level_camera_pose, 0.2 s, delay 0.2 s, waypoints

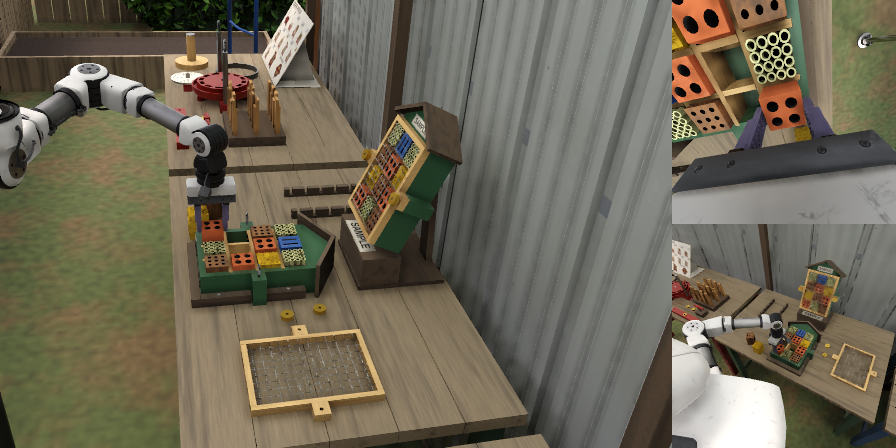R -250 863 1435, -1 100 0, -97 -1 -23, 50. Base. Camera 1730, 3 51 86, 100 -6 0
R438716609499600500403499477050 B500500500

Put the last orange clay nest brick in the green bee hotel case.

R438721609500600500403499477041
